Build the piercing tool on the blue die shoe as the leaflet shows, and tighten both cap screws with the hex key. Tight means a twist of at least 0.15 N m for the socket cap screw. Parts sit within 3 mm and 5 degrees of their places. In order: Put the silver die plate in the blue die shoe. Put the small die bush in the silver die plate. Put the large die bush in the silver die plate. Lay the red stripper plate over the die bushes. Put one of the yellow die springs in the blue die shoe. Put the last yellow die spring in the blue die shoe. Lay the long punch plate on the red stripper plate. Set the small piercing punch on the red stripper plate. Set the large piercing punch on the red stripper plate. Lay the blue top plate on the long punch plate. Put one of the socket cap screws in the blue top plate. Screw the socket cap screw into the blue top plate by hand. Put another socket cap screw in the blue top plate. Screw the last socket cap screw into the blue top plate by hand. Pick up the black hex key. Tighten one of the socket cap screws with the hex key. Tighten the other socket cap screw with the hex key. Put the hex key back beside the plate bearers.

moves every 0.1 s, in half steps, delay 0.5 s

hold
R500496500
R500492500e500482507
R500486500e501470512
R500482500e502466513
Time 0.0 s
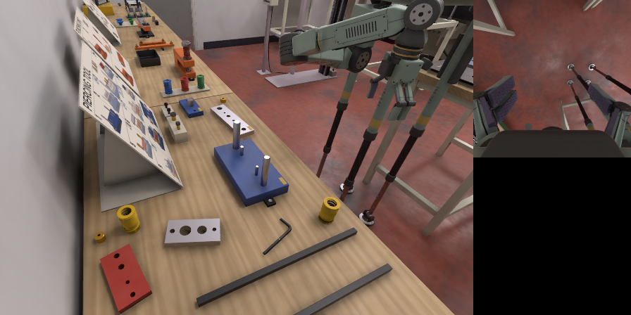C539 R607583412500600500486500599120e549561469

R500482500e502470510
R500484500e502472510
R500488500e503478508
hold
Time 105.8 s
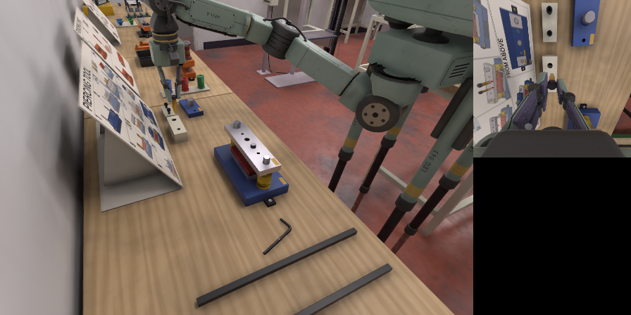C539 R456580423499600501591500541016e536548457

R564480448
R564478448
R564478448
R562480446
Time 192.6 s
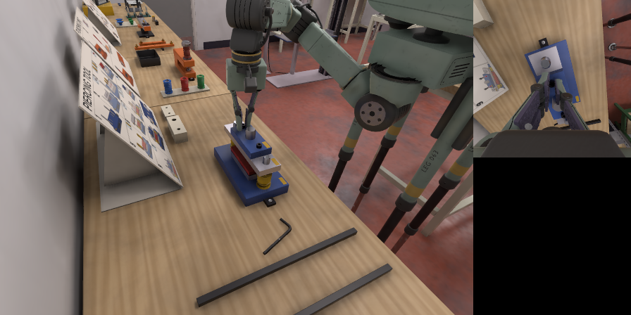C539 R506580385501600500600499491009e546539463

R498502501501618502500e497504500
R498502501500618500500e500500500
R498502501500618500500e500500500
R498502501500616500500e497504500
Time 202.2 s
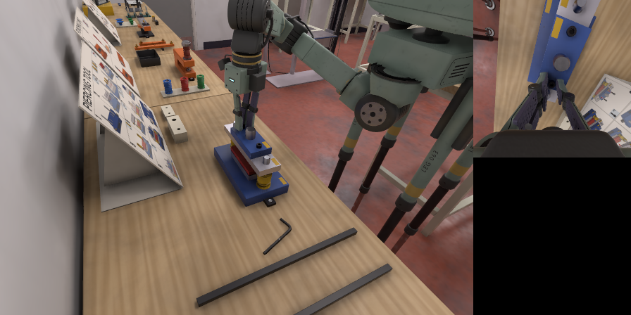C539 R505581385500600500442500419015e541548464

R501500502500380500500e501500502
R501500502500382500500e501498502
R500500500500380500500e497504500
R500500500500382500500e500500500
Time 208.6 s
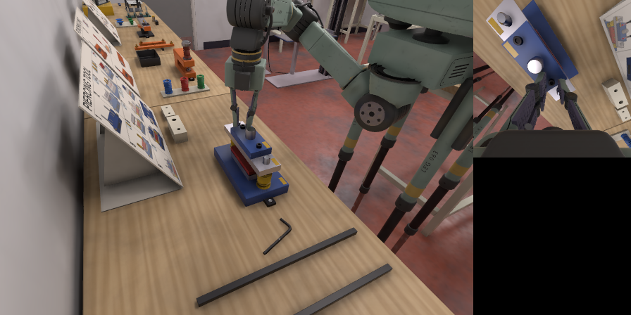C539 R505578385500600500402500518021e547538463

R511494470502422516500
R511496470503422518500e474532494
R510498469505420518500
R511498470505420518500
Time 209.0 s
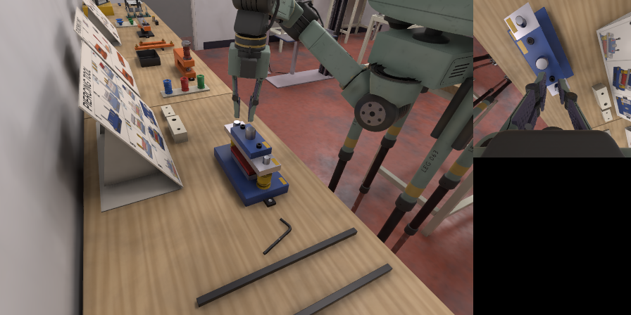C539 R506571383496600499400495495021e545537461

R511498470507422517500
R511498470509420520500
R511500470512422521500e498500497
R511502470512422521500e500496497
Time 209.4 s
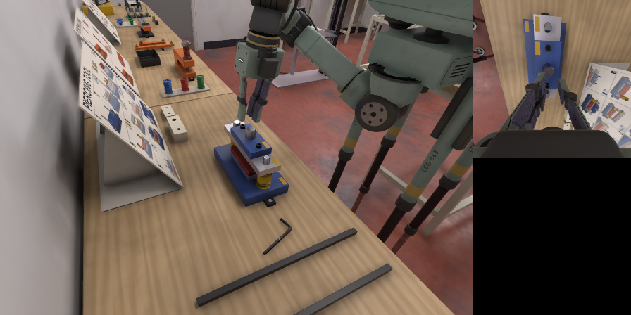C539 R508570377485599495420485442021e540543460

R511502470513422522500e491510494
R511504470515424521500
R510508469518424522500
R511508470518426519500
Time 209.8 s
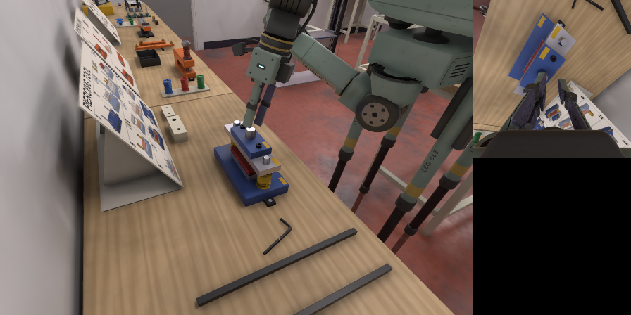C539 R510570370475596490466482408021e537546458

R513510469520424518500e493500490
R513510469522424517500e499490491
R512512472523426515500
R512514472524426513500
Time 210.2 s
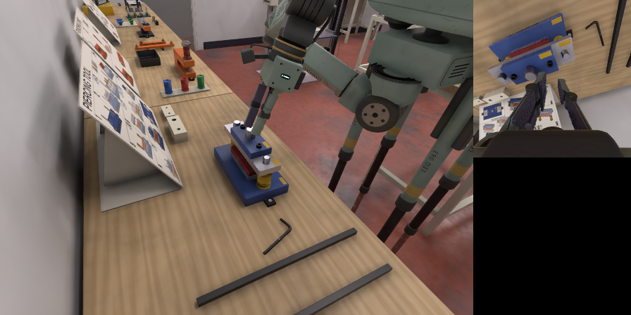C539 R512571364467593485522492403021e535549456

R511516470524424513500
R511518470525424514500
R512520472523426515500
R514520471523426515500
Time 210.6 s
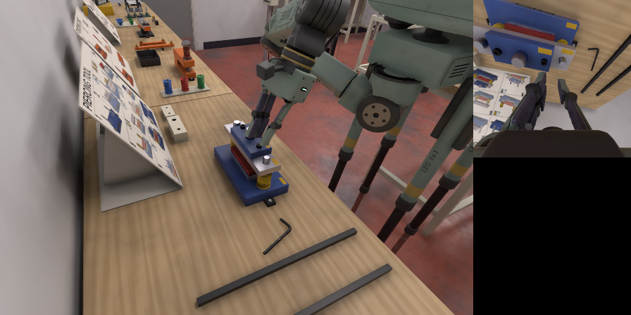C539 R515573358465592481569511429021e533549454

R514522471524426513500e492496481
R513524469525424512500e495488482
R512526472526424509500
R512528472526422506500
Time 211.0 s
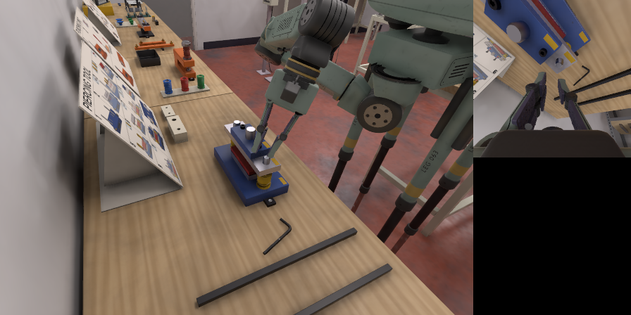C539 R517576352467592479593528478021e528553448

R512532472525424504500
R514534471527424503500
R514536471526422502500e482510457
R514536471524420500500e489496464
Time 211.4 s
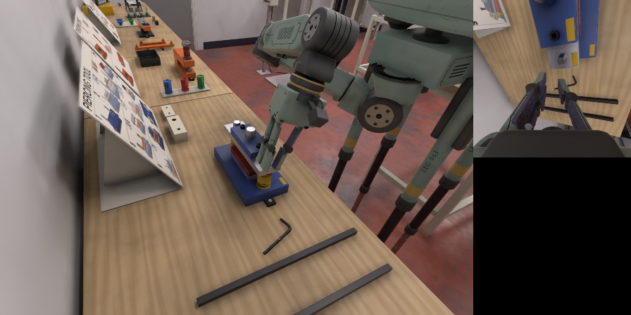C539 R520581346472593479588534534021e525553443

R512534472522422499500e489500464
R512532472520422501500
R514534471519420499500
R514536471517420496500e491500460
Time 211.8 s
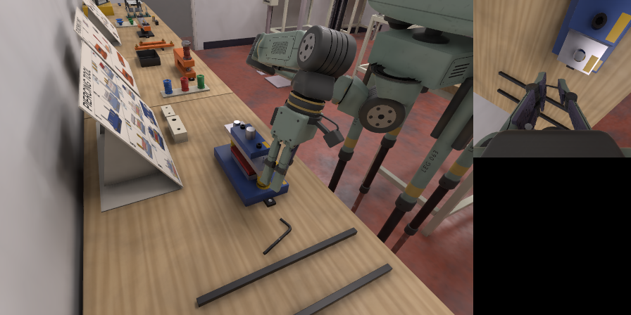C539 R523588340481597484554525580021e521556435

R514536471517418496500e494494460
R513532474515422494500
R512530475513430494500
R508526480508442494500e493514466
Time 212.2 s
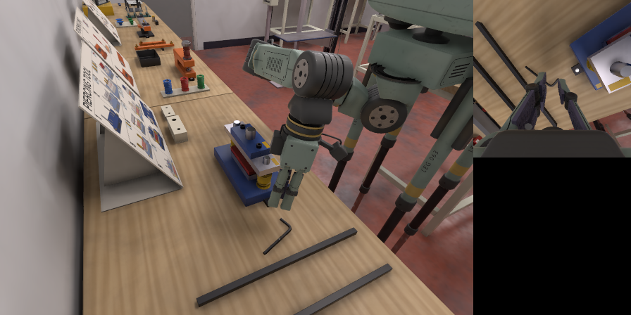C539 R525595334489599490502511599021e518558426

R505518487505458497500e500492483
R504510492503474498500e503482490
R502504496502488499500e502488496
hold
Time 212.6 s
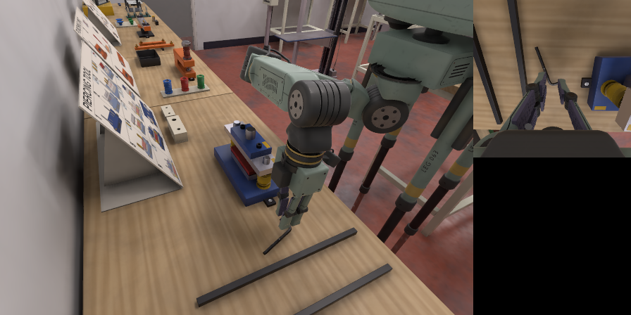C539 R528603328498600497449501586021e516560417

hold
hold
R500504500500502500500
R498512501
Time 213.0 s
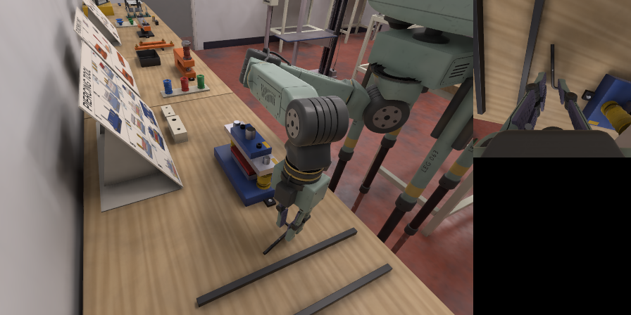C539 R529605326500600500432500573021e516558414

R498520501
R498524501500502500500
R497522500
R497516500
R498508501
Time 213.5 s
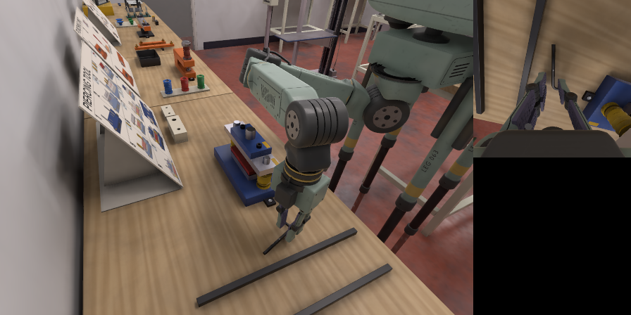C539 R529606326500600500432500574021e516559414

R500504500
hold
hold
hold
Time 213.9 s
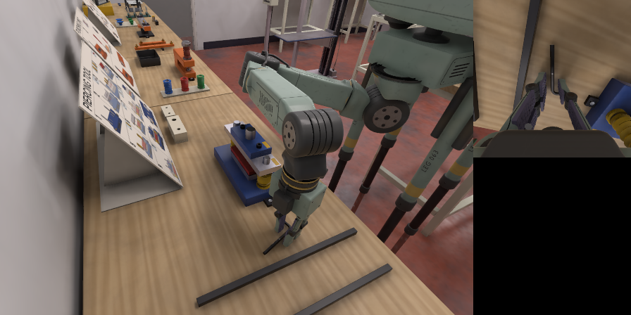C539 R528611326500600500433500574021e515561415

R500502500
R500504500
hold
R500504500500500500490
R500504500500500500490
R500504500500500500490
R500506500500500500482
R500504500
hold
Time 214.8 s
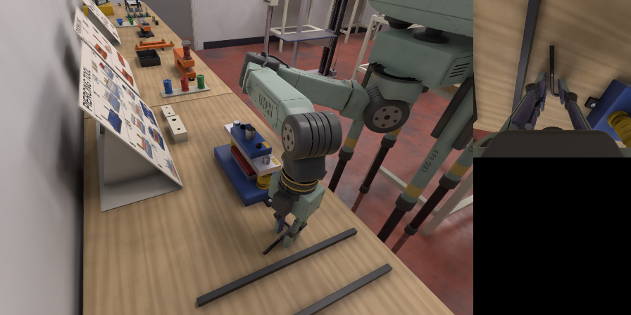C539 R528611326500600500433500574021e515561415

hold
hold
R500504500
hold
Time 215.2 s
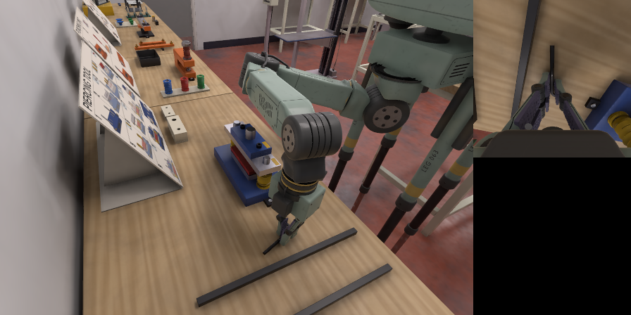C539 R528611326500600500433500574007e515561415

R500506500
hold
hold
hold
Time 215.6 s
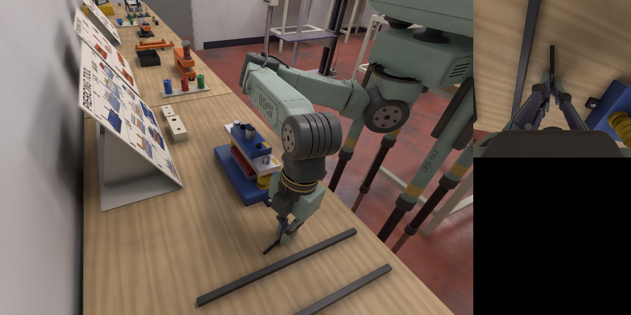C539 R528611326500600500433500574006e515561415

R500494503498502501500
R497484507496502501500
R495464513491506504500
R491444521486512505500
R486426532479518508500
R481416543474520508500
R479412549468524510500
R476416553464528508500
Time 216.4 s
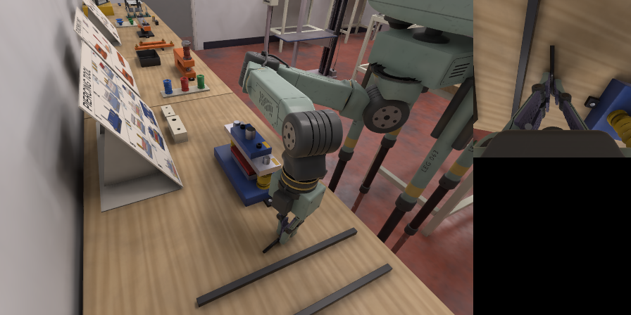C539 R528609327500600498434501575006e516560418

R474422557459530507500
R472428564455530505500
R469438571449532504500
R465446576443534503500
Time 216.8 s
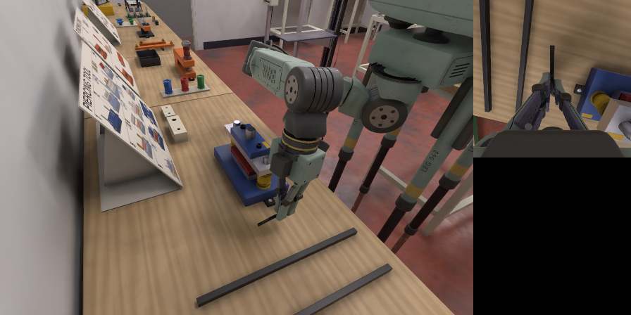C539 R525593334492598482444510582006e521556435

R464456581438532499500
R464466584433530496500
R463476587431528492500
R463482587430526491500
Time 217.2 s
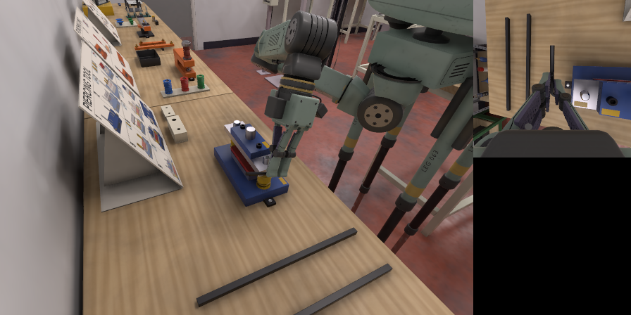C539 R519578346480588456461534586006e531564458

R467486577437520491500
R471492567447514491500
R480498548461508493500
R486500529475504496500
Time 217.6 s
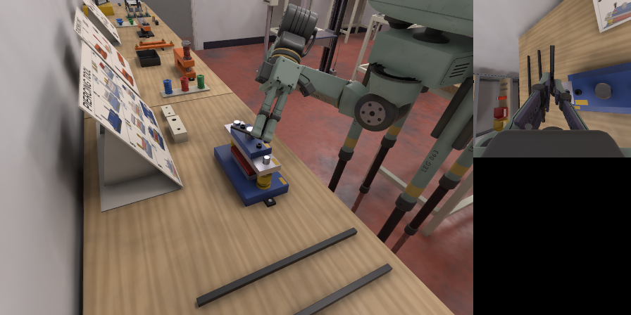C539 R512569364467561428480570569006e548594477

R492500513488502496500
hold
hold
hold
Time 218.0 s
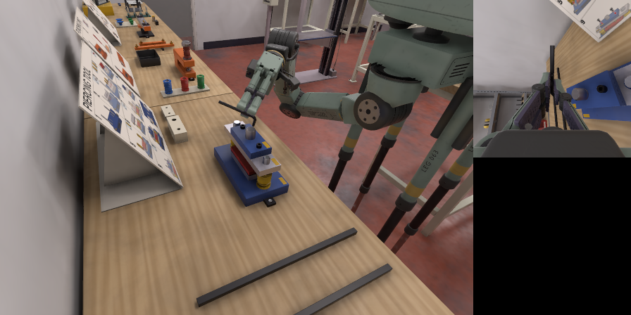C539 R506567379460529413492594535006e564623476

Re512486516
R502500499e534458545
Re553432565
Re559416566
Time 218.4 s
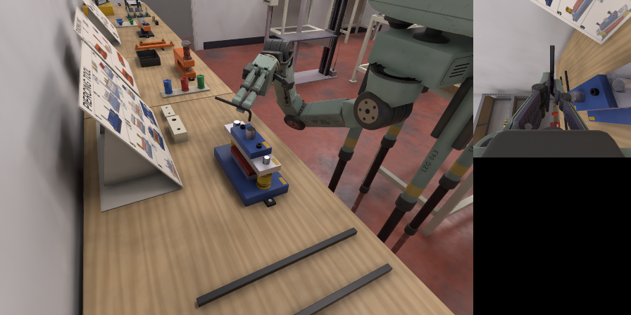C539 R505567382459522412495596527006e566627474

Re556410558
Re557404553
Re554402542
Re549404531
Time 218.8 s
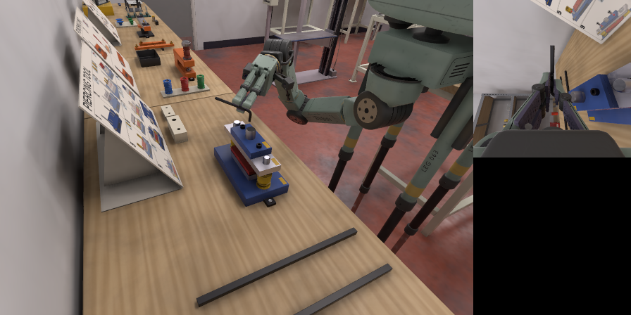C539 R505567382459522412495596527006e571619482

R500502500e546402524
Re540408516
hold
R501500502
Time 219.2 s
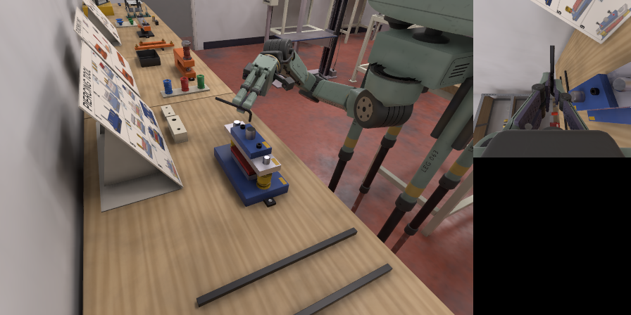C539 R505566382459522412495596527006e583599493

Re537404501
Re545374498
Re533402491
R498500501e519442492
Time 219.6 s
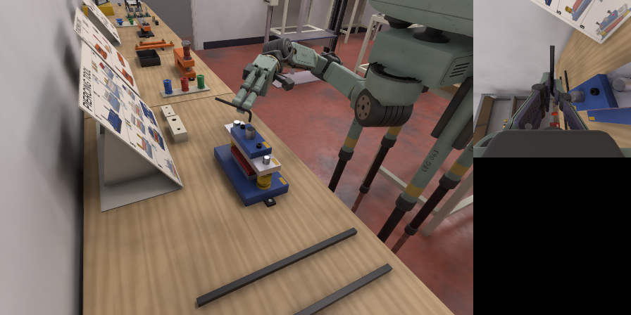C539 R505567382459522412494596527006e591582496

Re511460492
hold
hold
hold
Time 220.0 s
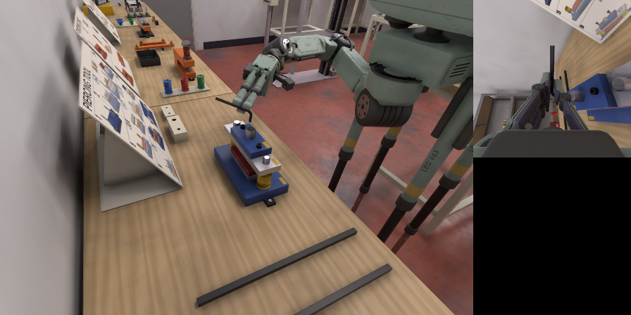C539 R505566382459522412494596527006e597565496

hold
R500496500
R498490501499500498500
R495490511492502499500
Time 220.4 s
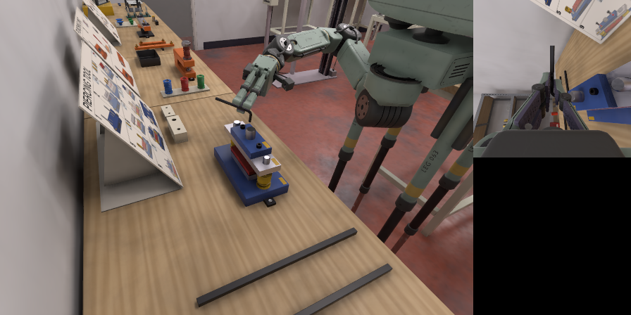C539 R505567382459522412494596527006e599560495

R492496520483502497500
R487510531475502496500e503594515
R485524538468502493500e504626512
R487534534471502494500e504626502
R490536527479502495500e507610495
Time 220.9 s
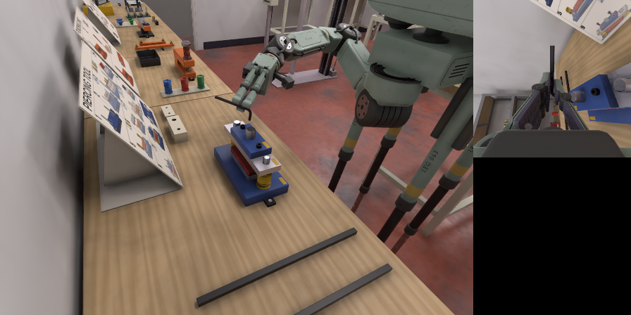C539 R504565383459521411495597525006e599561495

R495528513490502497500e505572494
R497520507496500498500e502540496
hold
R500502500
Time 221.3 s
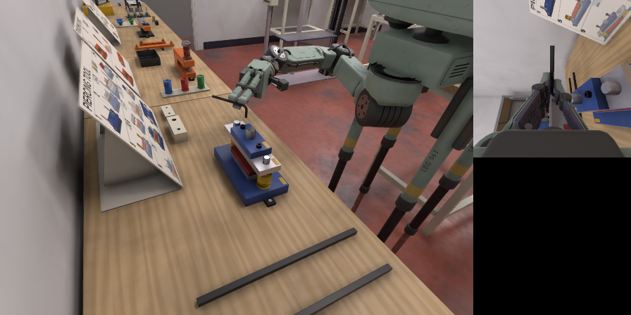C539 R502569390458504409499600505006e600584497

hold
hold
hold
R499502498
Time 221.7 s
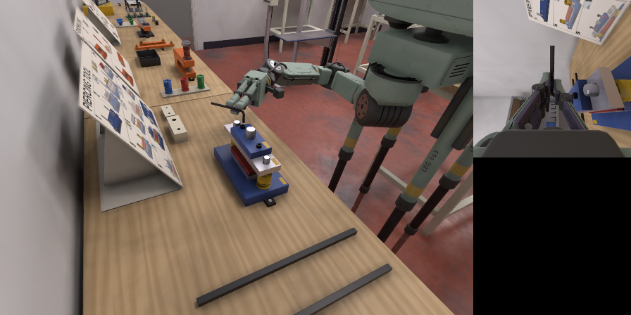C539 R501574391458500409501600500006e600594496

R499506498
R499510498
R500510500498500501500
R500510500
R498510501
R500510500
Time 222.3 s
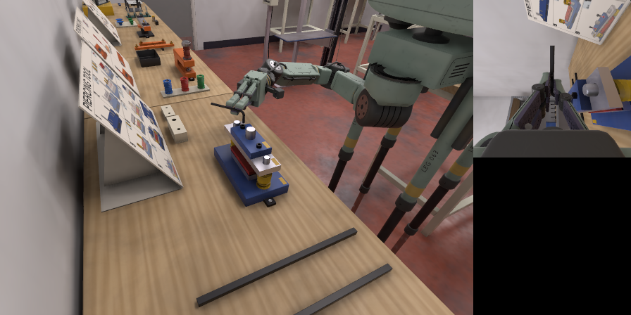C539 R501574391458500409501600500006e600594496

hold
hold
R500502500502500499512
hold
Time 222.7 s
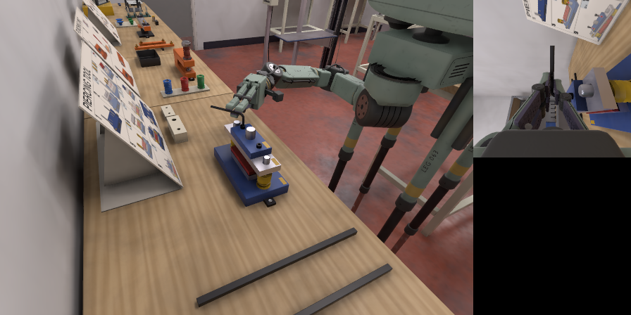C539 R501576391458499409500600499006e600597496

hold
hold
hold
Re495524493
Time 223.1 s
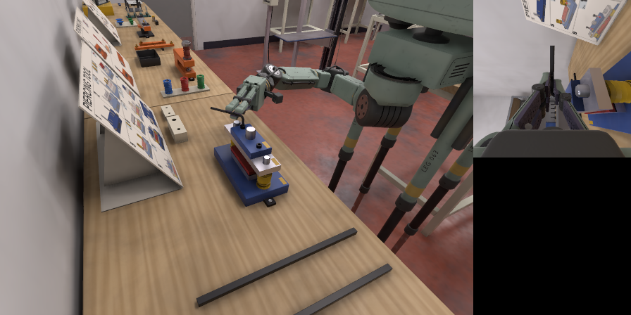C539 R501577391458499409500600499006e600597496

Re492546489
Re488558484
Re487560482
Re485564479
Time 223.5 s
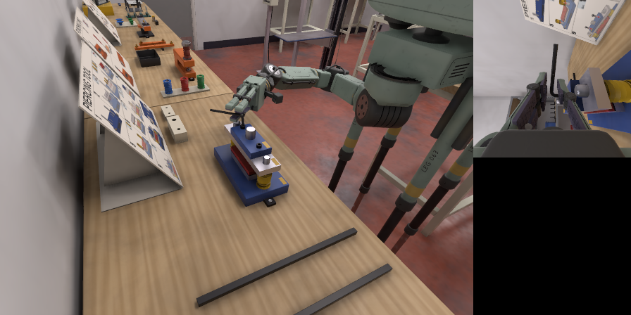C539 R501577391458500409500600500018e600596496

Re485564476
R502498499e481566469
R499498498503498498500e478540479
R499500498505498494500e482506495
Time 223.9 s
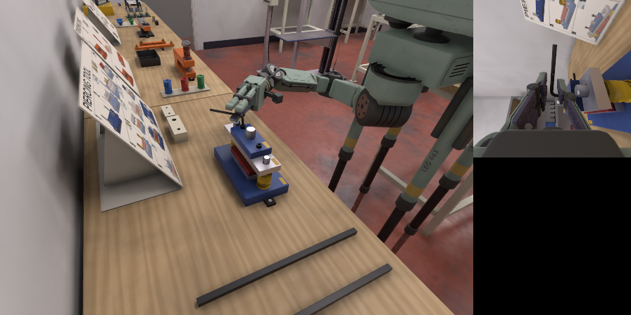C539 R501577391458500409501600500018e599607493

R497500500514498485500
R497500500522498479500
R496498498533498474500
R496498498541498471500
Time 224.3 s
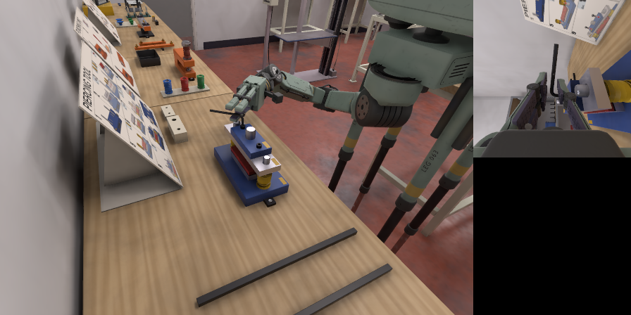C539 R501577391458500409501600500018e595619488

R498496497546496472500
R498496497549496475500
R498496497550496477500
R498496497550496477500
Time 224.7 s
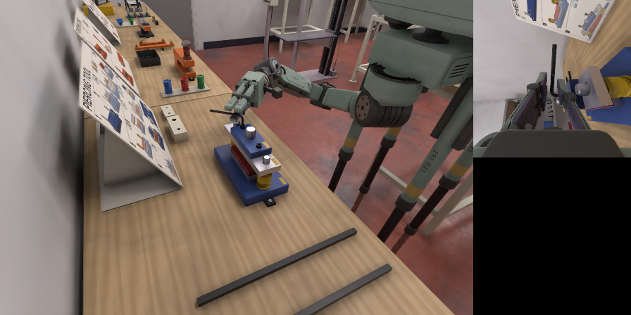C539 R500577391460516410512599512018e591604493

R497496495552494476500
R497498495552494476500
R498498494553494478500e435396438
R498498497551494479500e425428435
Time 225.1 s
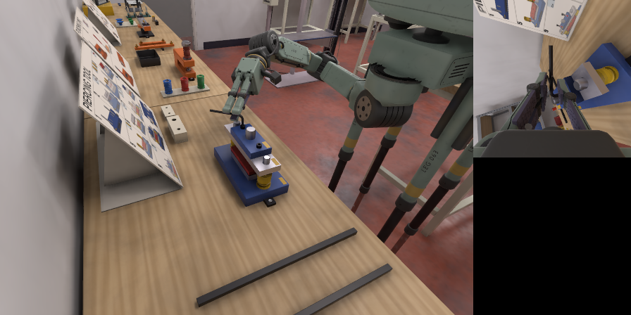C539 R500576390469552420529585544018e582573494

R498498497550494477500e413454432
R497500495550496477500e409472427
R498500494547496479500e412486427
R499500496542496483500e427490431
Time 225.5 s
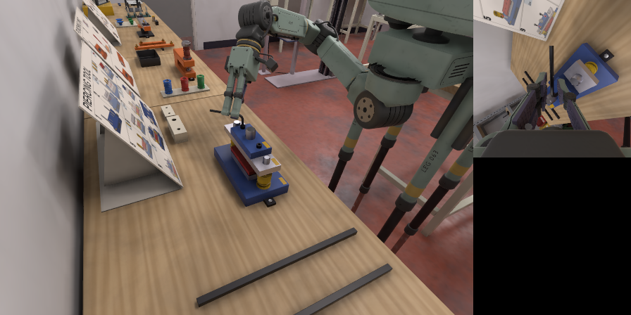C539 R499576390483581444539558571018e570548484

R499500498532496487500
R499502498521498492482
R499500498511500495500
hold
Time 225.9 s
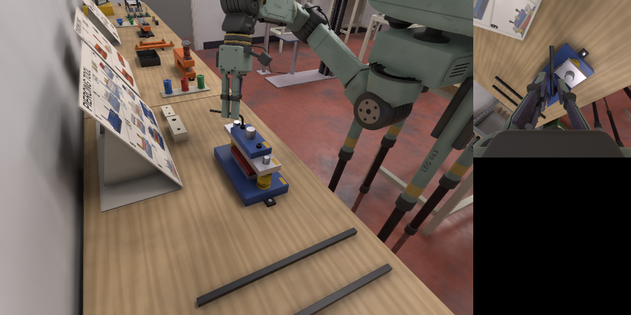C539 R499575389499597475543523587018e551541470

hold
hold
hold
hold
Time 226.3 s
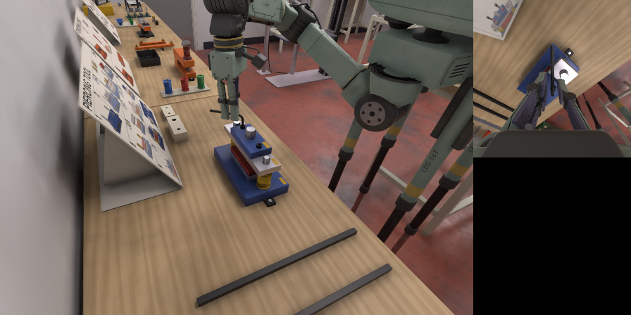C539 R499575388508600495542501591017e545538461

hold
hold
hold
R502500503505520504500
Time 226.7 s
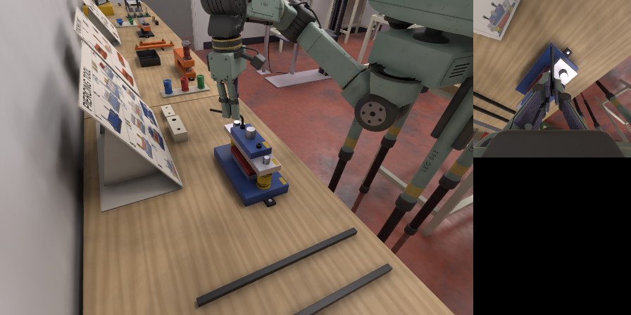C539 R499575388509599496542500591005e545538461

R506500508507542507500e513490508
R508500511507554507500e512498511
R510500510507558507500e506508513
R512500511506568505500e504512512
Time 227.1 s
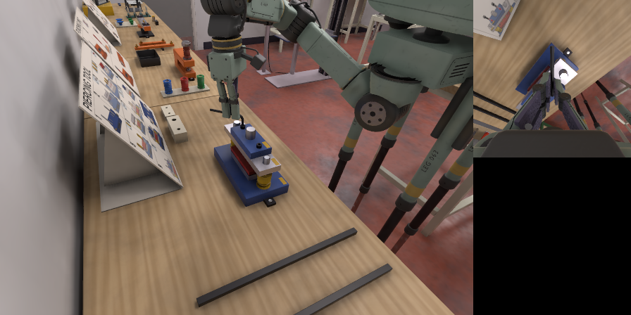C539 R499575388509599496542500591005e545538461

R515500511506582505500e505510514
R517502510504588502500e504512512
R517502507503590500500e505508511
R521502505500592500500e504510509
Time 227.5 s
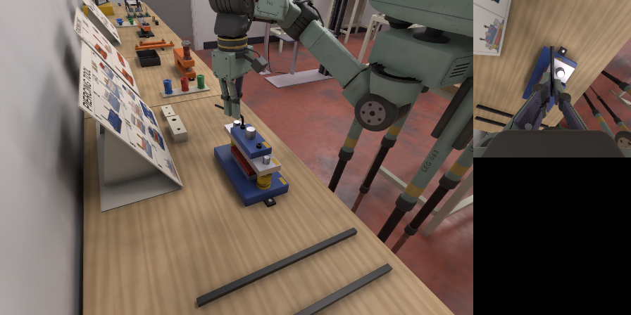C539 R500574390504600498570499571005e547537463

R518502502500590500500e510498507
R519502499500590500500e506500505
R518502495502590499500e498502501
R519502492500590500500e500500500
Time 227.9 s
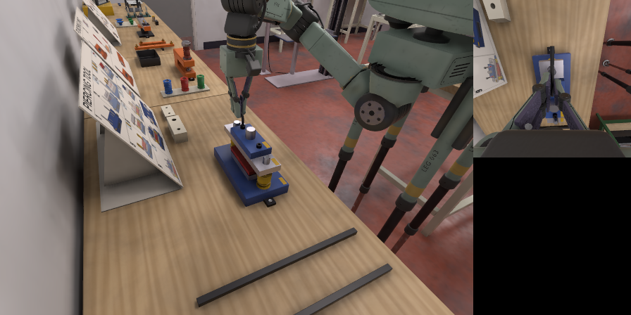C539 R504574392501600500598500519005e548539466

R516502488500588500500e494506499
R512502489499576498500e498498497
R507502490499562498500e504488495
R506502491500550500500e502492496
